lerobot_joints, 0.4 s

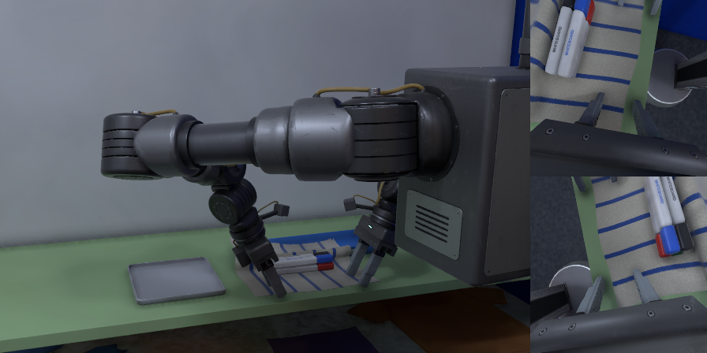R joints 86 11 -110 106 -46 -13 96, 443 35 16, 5 42 -91, 99 -11 1, 50. L joints 82 48 -103 108 -53 5 52, 463 220 16, -4 -43 -90, -99 12 -1, 49. Torso joints 703. Base. Camera -603 712 524, 89 -39 -23, -40 -92 1
{"right_j1.pos": 85.9, "right_j2.pos": 11.3, "right_j3.pos": -109.5, "right_j4.pos": 106.4, "right_j5.pos": -46.3, "right_j6.pos": -13.5, "right_j7.pos": 95.6, "right_grip.pos": 46, "left_j1.pos": 82.3, "left_j2.pos": 48.1, "left_j3.pos": -103.0, "left_j4.pos": 108.4, "left_j5.pos": -53.5, "left_j6.pos": 4.8, "left_j7.pos": 51.5, "left_grip.pos": 45, "t1.pos": 702.8, "forward.pos": 0.0, "left.pos": 0.0, "turn_left.pos": 0.0}

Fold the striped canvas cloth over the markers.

{"right_j1.pos": 85.9, "right_j2.pos": 11.3, "right_j3.pos": -109.5, "right_j4.pos": 104.7, "right_j5.pos": -46.3, "right_j6.pos": -12.1, "right_j7.pos": 94.7, "right_grip.pos": 18, "left_j1.pos": 82.3, "left_j2.pos": 47.1, "left_j3.pos": -102.9, "left_j4.pos": 106.4, "left_j5.pos": -53.8, "left_j6.pos": 5.8, "left_j7.pos": 51.3, "left_grip.pos": 20, "t1.pos": 702.1, "forward.pos": 0.2, "left.pos": 0.0, "turn_left.pos": 0.0}
